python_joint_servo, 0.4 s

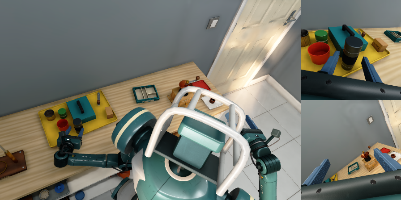R joints 33 31 -17 142 -121 59 31, 398 -46 437, 55 84 -7, 77 -53 -36, 110. L joints 1 -3 137 103 -108 102 -83, -24 553 79, 74 58 -35, 61 -79 -1, 56. Torso joints 452. Base. Camera -256 -33 1129, 51 34 -79, 67 -73 12
right.servo_j([0.574, 0.550, -0.294, 2.478, -2.109, 1.032, 0.549])
right.gripper.move(0.110)
left.servo_j([0.013, -0.046, 2.388, 1.799, -1.879, 1.773, -1.452])
left.gripper.move(0.056)
torso.move(0.452)
base.move(0.000, 0.000, 0.000)

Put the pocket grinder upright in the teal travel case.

left.servo_j([0.033, -0.052, 2.330, 1.769, -1.899, 1.695, -1.478])
